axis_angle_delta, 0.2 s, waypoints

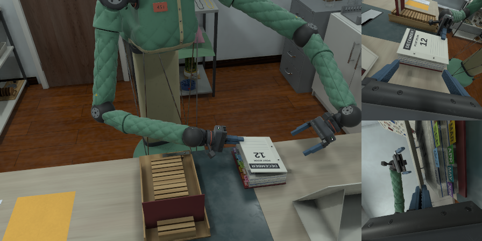R 711 96 89, 35 92 -16, -4 -15 -99, 3. L 856 283 127, -23 -81 -54, -96 27 0, 110. Base. Camera 1575 -504 1012, -74 28 -62, 38 92 -3

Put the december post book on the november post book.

right position: 0.0 0.0 -0.8; rotation: 0.00 -0.29 -0.96 0.2; gripper: 0.0
left position: 0.0 0.0 0.0
base: 0.0 0.0 0.0
